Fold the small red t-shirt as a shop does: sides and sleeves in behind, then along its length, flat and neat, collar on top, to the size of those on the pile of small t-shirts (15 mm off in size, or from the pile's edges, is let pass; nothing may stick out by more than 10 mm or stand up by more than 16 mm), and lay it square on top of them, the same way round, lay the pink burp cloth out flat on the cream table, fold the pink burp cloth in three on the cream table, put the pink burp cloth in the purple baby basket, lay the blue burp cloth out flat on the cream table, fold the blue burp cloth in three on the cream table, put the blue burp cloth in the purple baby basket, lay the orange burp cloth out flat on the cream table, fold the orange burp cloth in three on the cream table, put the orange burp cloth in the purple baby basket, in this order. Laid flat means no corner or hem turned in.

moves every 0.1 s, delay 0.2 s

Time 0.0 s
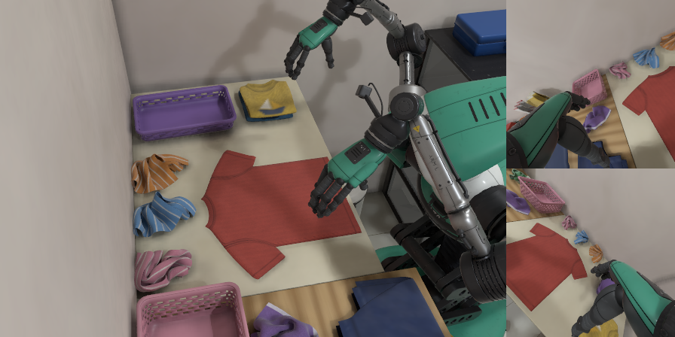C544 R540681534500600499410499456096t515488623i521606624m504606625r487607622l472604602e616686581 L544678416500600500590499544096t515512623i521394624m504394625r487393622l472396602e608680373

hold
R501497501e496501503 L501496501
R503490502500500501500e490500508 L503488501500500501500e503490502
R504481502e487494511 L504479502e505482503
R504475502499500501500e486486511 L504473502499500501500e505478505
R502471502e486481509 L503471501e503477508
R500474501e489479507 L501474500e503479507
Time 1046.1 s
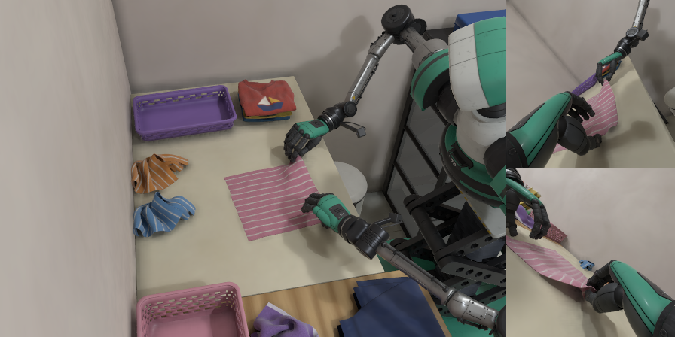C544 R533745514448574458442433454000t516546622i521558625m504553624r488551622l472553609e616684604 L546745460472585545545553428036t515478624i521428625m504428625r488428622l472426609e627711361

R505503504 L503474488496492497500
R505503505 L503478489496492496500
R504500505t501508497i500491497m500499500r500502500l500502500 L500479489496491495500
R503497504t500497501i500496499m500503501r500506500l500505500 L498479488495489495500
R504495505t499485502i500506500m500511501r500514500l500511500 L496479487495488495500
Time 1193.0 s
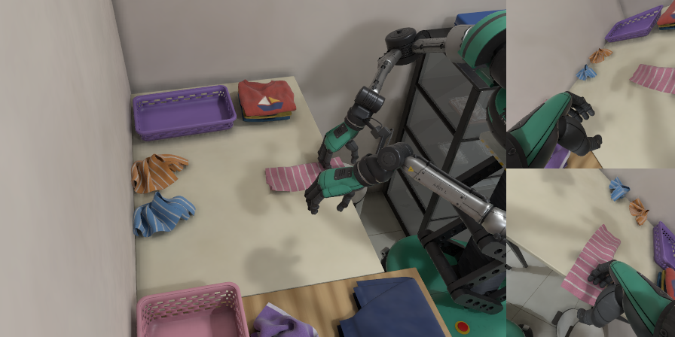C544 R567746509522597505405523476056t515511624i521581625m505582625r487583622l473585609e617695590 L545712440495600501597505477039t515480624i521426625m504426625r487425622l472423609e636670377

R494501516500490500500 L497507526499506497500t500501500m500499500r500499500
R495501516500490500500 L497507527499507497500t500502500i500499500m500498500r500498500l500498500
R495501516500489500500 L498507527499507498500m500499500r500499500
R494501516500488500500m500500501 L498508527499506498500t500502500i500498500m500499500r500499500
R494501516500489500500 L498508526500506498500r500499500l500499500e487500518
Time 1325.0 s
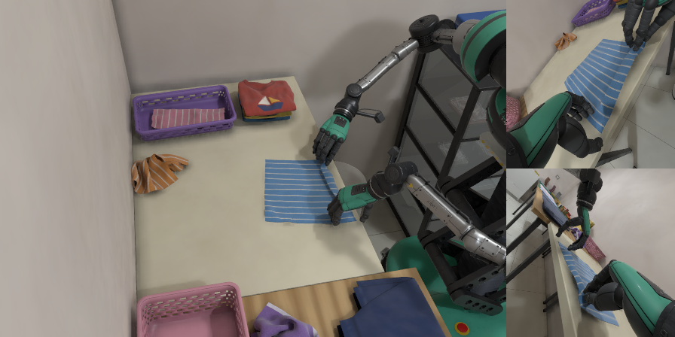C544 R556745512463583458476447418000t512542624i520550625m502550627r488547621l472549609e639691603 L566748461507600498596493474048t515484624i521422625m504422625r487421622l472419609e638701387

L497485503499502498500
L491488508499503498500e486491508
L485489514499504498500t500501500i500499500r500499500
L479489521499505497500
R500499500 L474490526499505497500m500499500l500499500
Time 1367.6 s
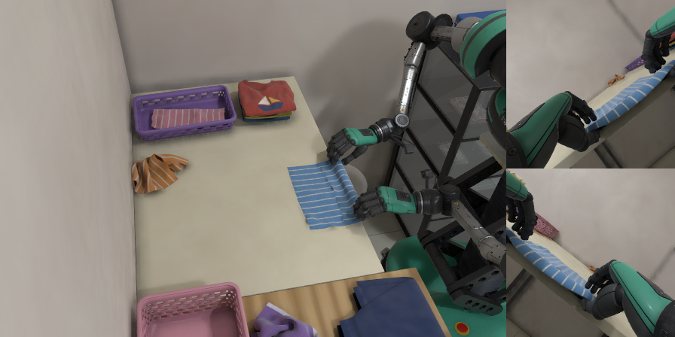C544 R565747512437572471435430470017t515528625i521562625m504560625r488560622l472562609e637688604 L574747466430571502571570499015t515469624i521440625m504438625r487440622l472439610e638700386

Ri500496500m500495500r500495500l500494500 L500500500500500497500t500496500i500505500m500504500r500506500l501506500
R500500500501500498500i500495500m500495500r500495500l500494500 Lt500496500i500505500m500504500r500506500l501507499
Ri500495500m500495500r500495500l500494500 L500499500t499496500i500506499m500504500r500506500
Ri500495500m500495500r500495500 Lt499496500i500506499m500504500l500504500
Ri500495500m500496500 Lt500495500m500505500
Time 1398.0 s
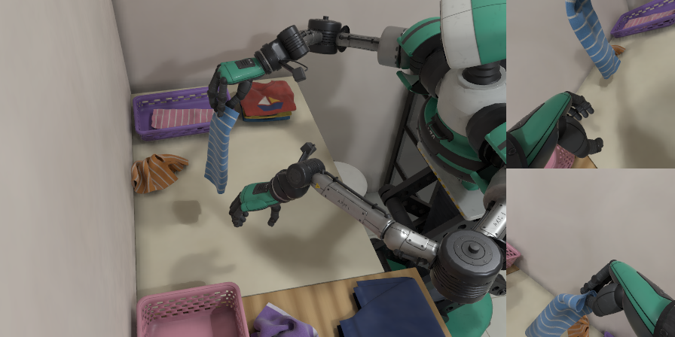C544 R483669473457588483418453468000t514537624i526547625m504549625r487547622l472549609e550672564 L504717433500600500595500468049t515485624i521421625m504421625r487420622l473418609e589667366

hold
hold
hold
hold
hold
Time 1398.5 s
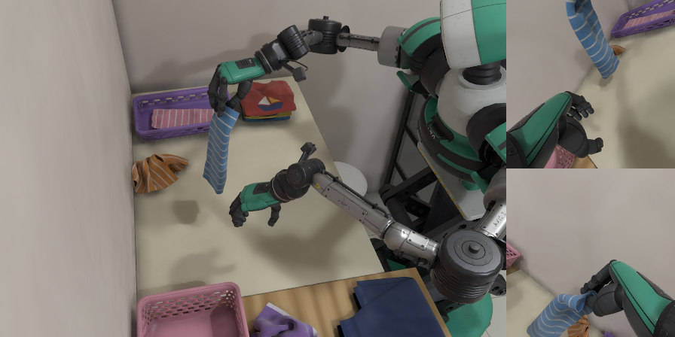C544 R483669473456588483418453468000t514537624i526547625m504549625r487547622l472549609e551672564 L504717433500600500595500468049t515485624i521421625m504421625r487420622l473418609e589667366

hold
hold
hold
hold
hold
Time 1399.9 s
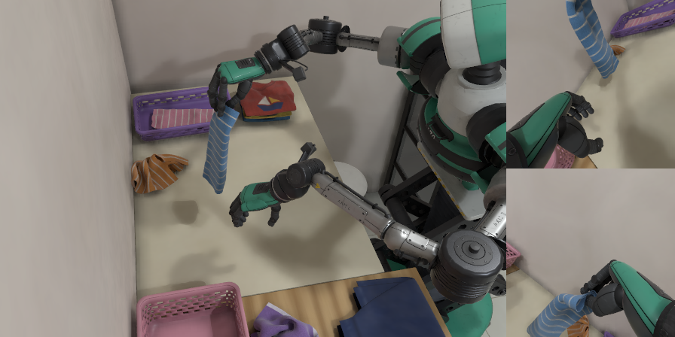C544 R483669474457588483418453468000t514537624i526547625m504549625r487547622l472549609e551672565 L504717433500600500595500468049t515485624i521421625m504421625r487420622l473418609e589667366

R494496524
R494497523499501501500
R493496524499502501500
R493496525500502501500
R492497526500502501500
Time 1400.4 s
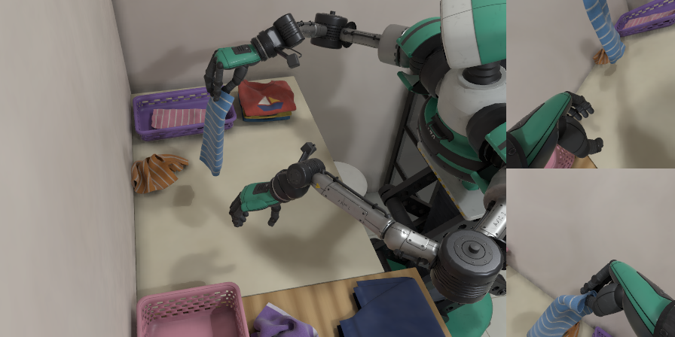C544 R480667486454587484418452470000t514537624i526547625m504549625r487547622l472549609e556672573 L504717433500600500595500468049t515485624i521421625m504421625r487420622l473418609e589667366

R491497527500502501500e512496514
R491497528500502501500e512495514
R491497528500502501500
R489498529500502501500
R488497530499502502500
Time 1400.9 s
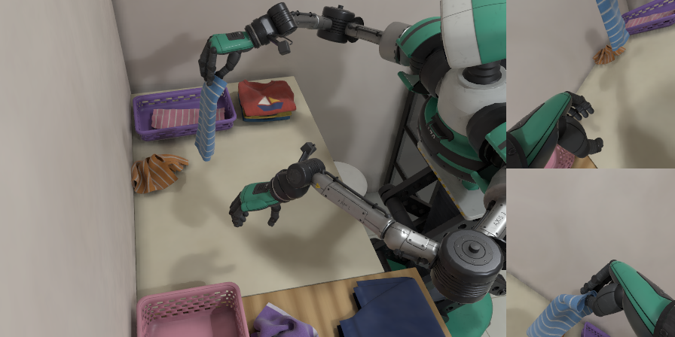C544 R475665500452587485418450473000t514537624i526547625m504549625r487547622l472549609e562671580 L504717433500600500595500468049t515485624i521421625m504421625r487420622l473418609e589667366

R488498530499502502500
R488498531500502501500
R487498532500502501500
R487499532500503502500
R486500533500503502500
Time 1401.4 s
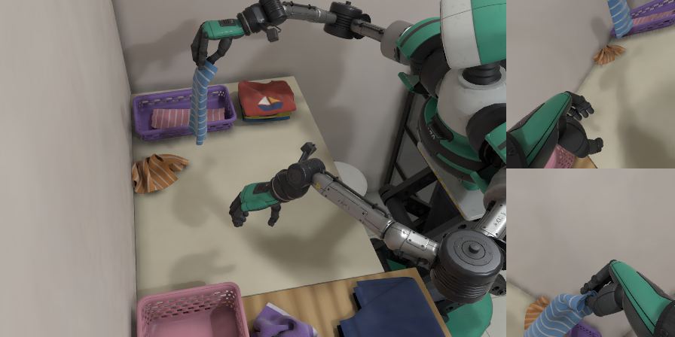C544 R468665516450585486418448477000t514537624i526547625m504549625r487547622l472549609e567670585 L504717433500600500595500468049t515485624i521421625m504421625r487420622l473418609e589667366

R484500534499503503500
R482500536499503503500
R481501536499502503500e505497504
R480502536500502503500
R479501536500503504500
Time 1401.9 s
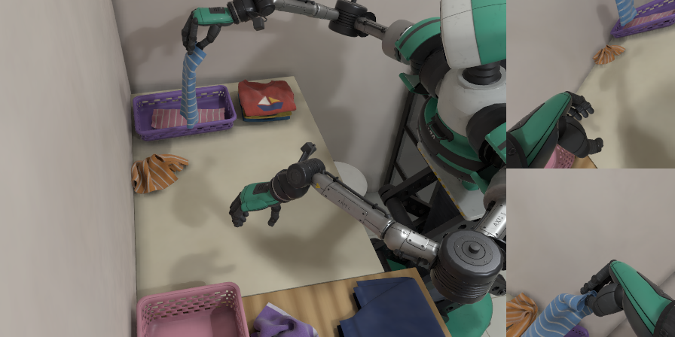C544 R459664534446583488419445481000t514537624i526547625m504549625r487547622l472549609e571670589 L504717433500600500595500468049t515485624i521421625m504421625r487420622l473418609e589667366

R479502533499503503500
R479502531499503503500
R479502527500503503500
R479502523500503503500
R480503519500502503500
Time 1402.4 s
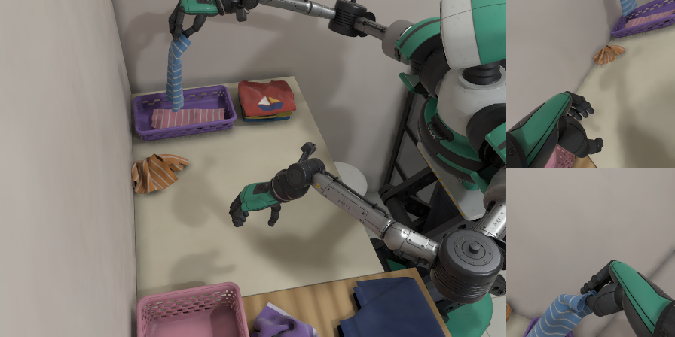C544 R447665552441580489421440486000t514537624i526547625m504549625r487547622l472549609e570670588 L504717433500600500595500468049t515485624i521421625m504421625r487420622l473418609e589667366

R481504514499502503500
R482504510499502504500
R483506507500502504500
R482511505500502504500
R481517502500502505500
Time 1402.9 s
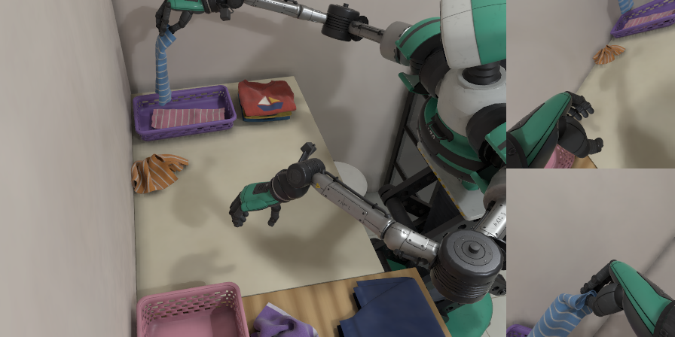C544 R436667561437577490424436489000t514537624i526547625m504549625r487547622l472549609e564672583 L504717433500600500595500468049t515485624i521421625m504421625r487420622l473418609e589667366

R482521501500502505500
R485522501500501504500
R489521500500501503500
R492521499499501503500
R495521499
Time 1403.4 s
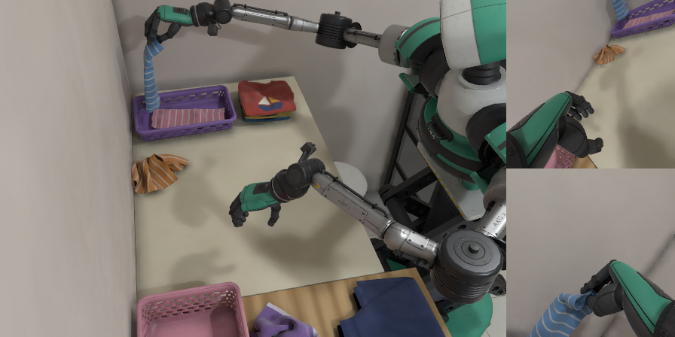C544 R426676562431572492429430491000t514537624i526547625m504549625r487547622l472549609e559675577 L504717433500600500595500468049t515485624i521421625m504421625r487420622l473418609e589667366

R497520499500500501500
R498512500
hold
R501500500
hold
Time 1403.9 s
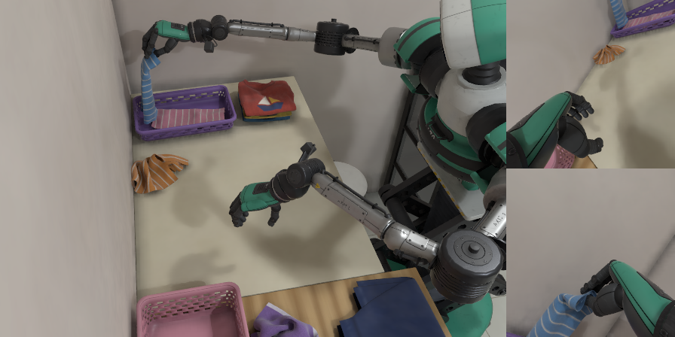C544 R423686562429570492431428492000t514537624i526547625m504549625r487547622l472549609e558679574 L504717433500600500595500468049t515485624i521421625m504421625r487420622l473418609e589667366

hold
hold
hold
hold
R500499500
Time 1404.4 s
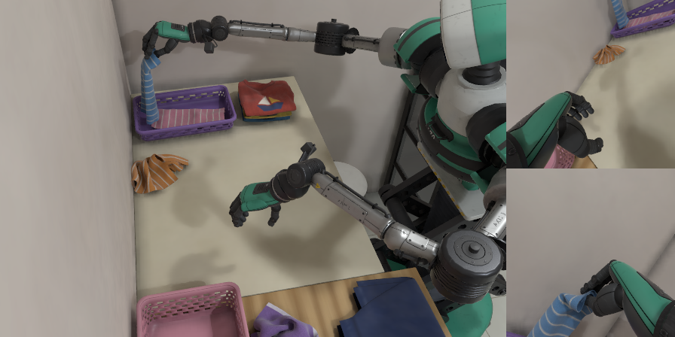C544 R424686562429570492431428492000t514537624i526547625m504549625r487547622l472549609e558679574 L504717433500600500595500468049t515485624i521421625m504421625r487420622l473418609e589667366

hold
hold
hold
hold
hold
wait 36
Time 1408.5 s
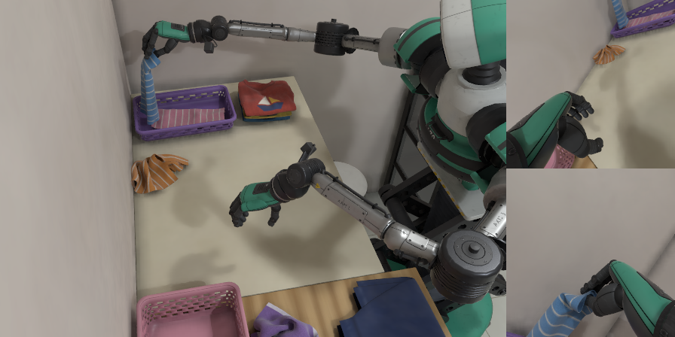C544 R423686562429570492431428492000t514537624i526547625m504549625r487547622l472549609e558679574 L504717433500600500595500468049t515485624i521421625m504421625r487420622l473418609e589667366

hold
R498502501
R495504502500500501500e496496495
R494505501
R495504502500500501500
R496506502
R496505502
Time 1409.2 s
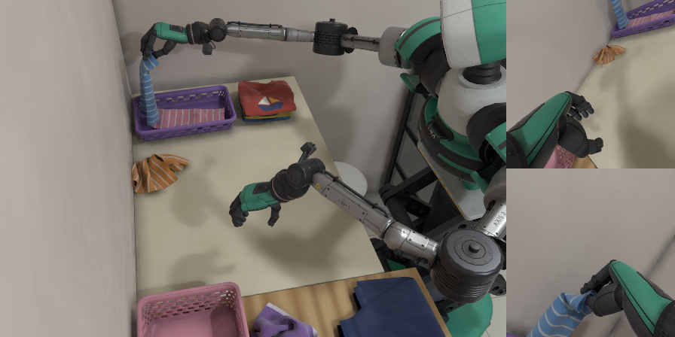C544 R422687562428569492431428492000t514537624i526547625m504549625r487547622l472549609e557678573 L504717433500600500595500468049t515485624i521421625m504421625r487420622l473418609e589667366

R497505501500500501500
R498505501
R499506501
R500506501
R502506501500500499500
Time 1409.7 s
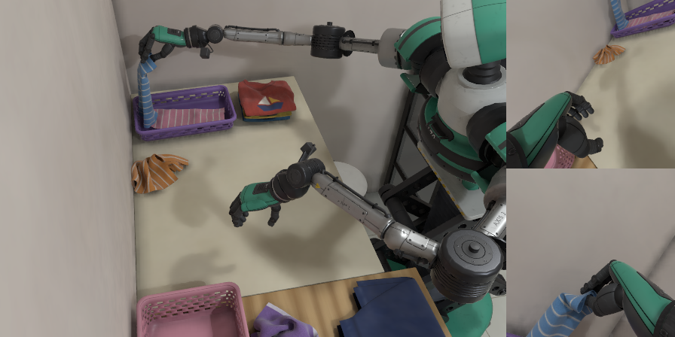C544 R420690563428568492432427492000t514537624i526547625m504549625r487547622l472549609e555679570 L504717433500600500595500468049t515485624i521421625m504421625r487420622l473418609e589667366

R504506501
R505506501500500499500
R506507501500500499500
R507507501500500498500
R508507501
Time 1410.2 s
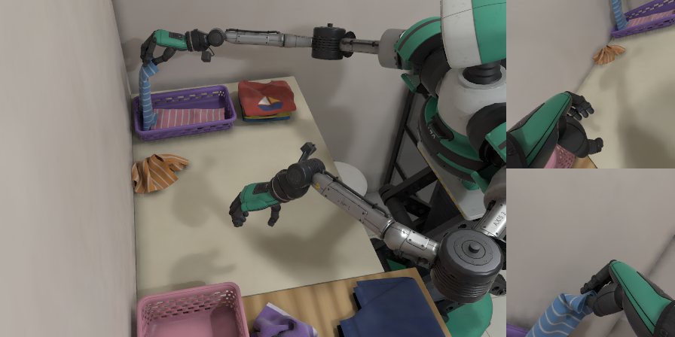C544 R421694564428569492431428492000t514537624i526547625m504549625r487547622l472549609e556681570 L504717433500600500595500468049t515485624i521421625m504421625r487420622l473418609e589667366

R509507501500499498500
R509508501501499498500
R510508501500499498500
R511508501500499498500
R512508501500499497500
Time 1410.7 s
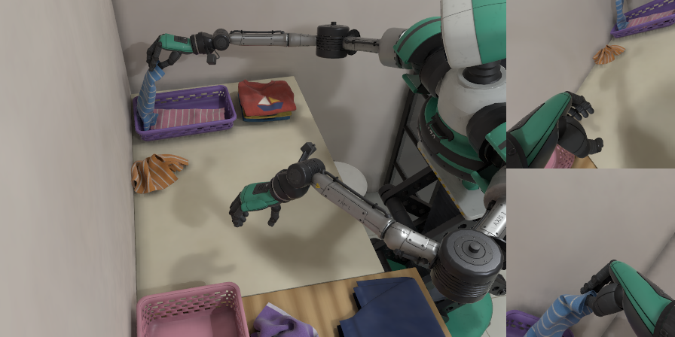C544 R425698564431572492429430491000t514537624i526547625m504549625r487547622l472549609e560682575 L504717433500600500595500468049t515485624i521421625m504421625r487420622l473418609e589667366

R513510502501500497500
R515512502501500496500
R516514502500500495500
R517516502500500495500
R518518502501500495500
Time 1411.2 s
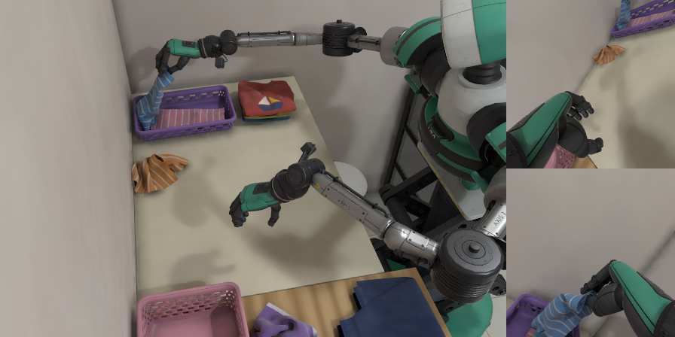C544 R432704565435575492425434490000t514537624i526547625m504549625r487547622l472549609e565683581 L504717433500600500595500468049t515485624i521421625m504421625r487420622l473418609e589667366

R519519502501500494500
R519518502501499494500
R518518501501499493500
R518518501501499491500
R517517501501499491500
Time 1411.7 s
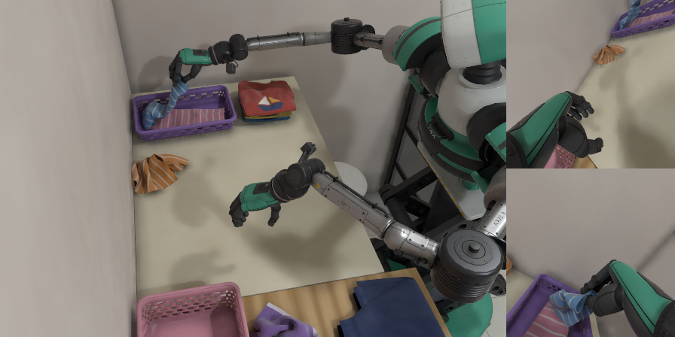C544 R441714566442581492419442489000t514537624i526547625m504549625r487547622l472549609e572684586 L504717433500600500595500468049t515485624i521421625m504421625r487420622l473418609e589667366

R517517502501499491500
R516516501501499491500
R515515501501499491500
R513513501501500492500
R512511501501500492500e502494503
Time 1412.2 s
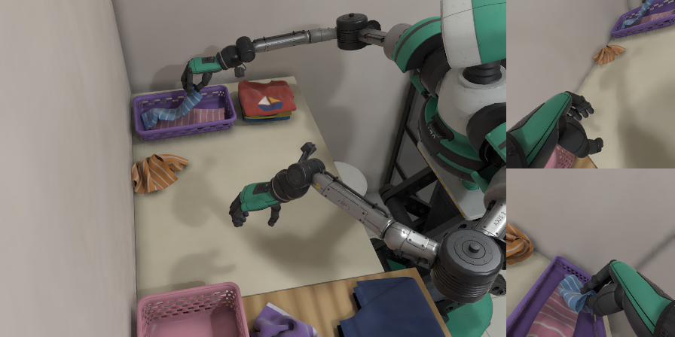C544 R451724568456590494411456487000t514537624i526547625m504549625r487547622l472549609e576682590 L504717433500600500595500468049t515485624i521421625m504421625r487420622l473418609e589667366

R511510501500500492500
R510508501500500493500
R510508500501500494500
R509508500501500494500
R508507501501500493500
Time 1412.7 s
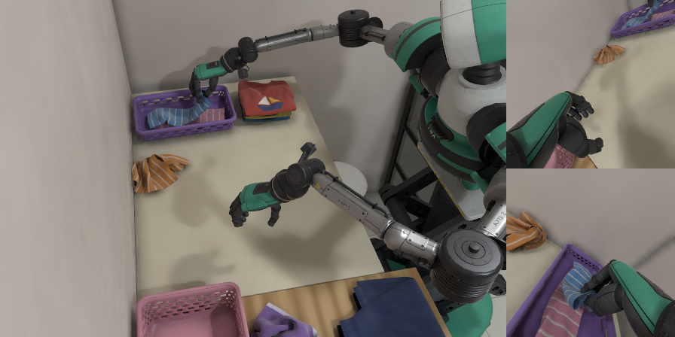C544 R457731568469595495406469486000t514537624i526547625m504549625r487547622l472549609e578680591 L504717433500600500595500468049t515485624i521421625m504421625r487420622l473418609e589667366

R507506501501500493500
R507505500501500494500
R506505500500500495500
R504502500500500497500
hold
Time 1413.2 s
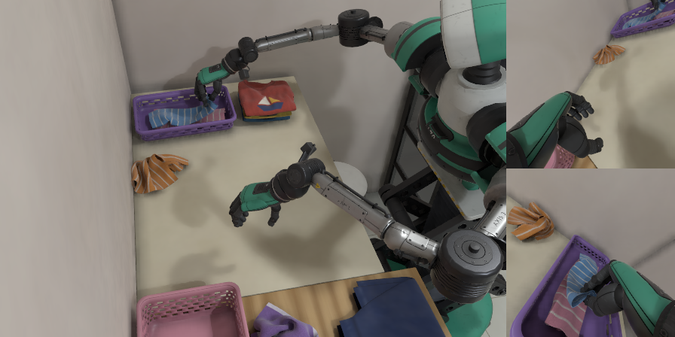C544 R462735569480598497403480485000t514537624i526547625m504549625r487547622l472549609e577680591 L504717433500600500595500468049t515485624i521421625m504421625r487420622l473418609e589667366

hold
hold
R501501501500499500500
R503503502500498500500
R505504502500497500500
R505505501500496500500
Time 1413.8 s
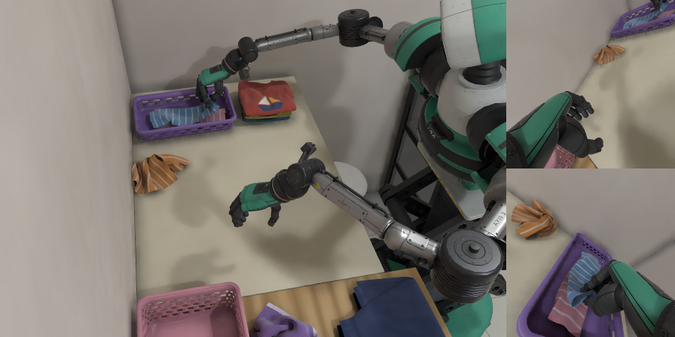C544 R463736569483598497403483485000t514537624i526547625m504549625r487547622l472549609e577680591 L504717433500600500595500468049t515485624i521421625m504421625r487420622l473418609e589667366

R506505502500496500500
R506505502500497500500
R505504501500497500500
R504504501500497499500t503521492
R501503501501499493500t503517495i494493497m500497498r500502500l500503500
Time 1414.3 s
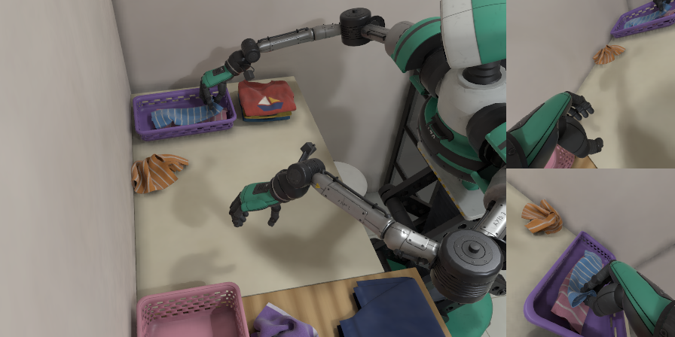C544 R466738570483598496404483479000t514537624i526547625m504549625r487547622l472549609e579679592 L504717433500600500595500468049t515485624i521421625m504421625r487420622l473418609e589667366

R499501500502500488500t502508498i495501499m500502499r500506500l500505500
R499500499503500486500t501499501i497508501m500508500r500509500l499511501
R500500499503500487500t502501501i498505500m500504500r500506500l500505500
R500501499503500488500t502495501i498509499m500508500r500508500l501506499
R500501500503500489500t501498500i498505499m500503500r500503500l501503499
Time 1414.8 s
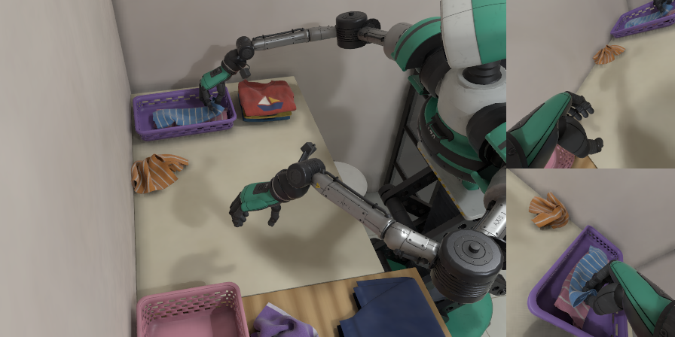C544 R467740570497600499403497476000t513539624i522553626m504553625r487552622l472554610e575681589 L504717433500600500595500468049t515485624i521421625m504421625r487420622l473418609e589667366

R500501500502500489500t500494500i499506500m500506500r500506500l500507500
R500500499502500488500t500498500i500501501m500501500r500502500l500503500
R500500499503500488500t500494500i501504501m500505500r500506500l500506500
R500501499503500488500t500498500i501501500m500502500r500502500l500502500
R501502499503500487500t500493500i500506500m500507500r500507500l500507500
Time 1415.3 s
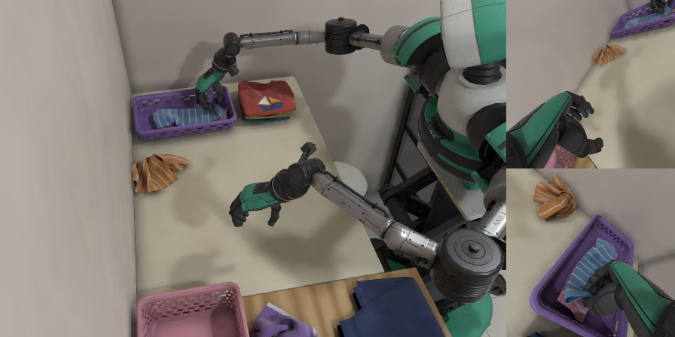C544 R467740571518598504405519477012t515533625i520561625m504561625r487561622l472563609e565682581 L504717433500600500595500468049t515485624i521421625m504421625r487420622l473418609e589667366

R501501499503500486500t500499500i500501500m500501500r500501500l500501500
R501500499502499489500t500494500i500506500m500505500r500506500l500506500
R502500499502499492500t500493500i500507500m500506500r500507500l500507500
hold
hold
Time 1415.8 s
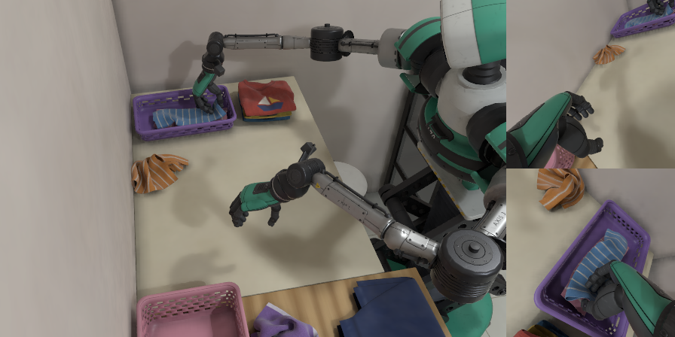C544 R468740571540591509411541478022t515528625i521566626m504566625r487566622l472568609e553679567 L504717433500600500595500468049t515485624i521421625m504421625r487420622l473418609e589667366

hold
hold
hold
hold
hold
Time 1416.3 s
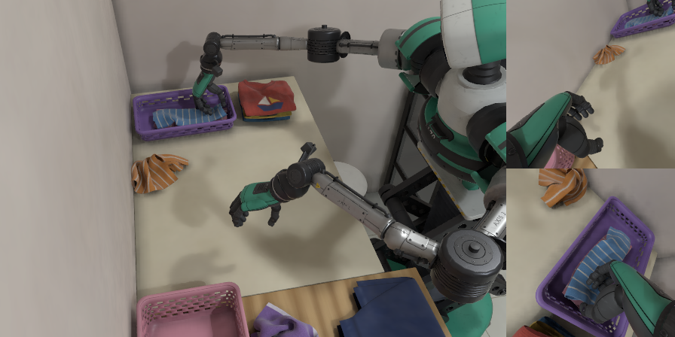C544 R469740571543590511413544479035t515522625i521572626m504572625r487573622l472575609e552679564 L504717433500600500595500468049t515485624i521421625m504421625r487420622l473418609e589667366

hold
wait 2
R499490500499500503500
R498481500498500507500i500499500r500499500l500499500
R499478501498501509500
R499480501498501510500t500502500i500498500m500499500r500498500l500498500
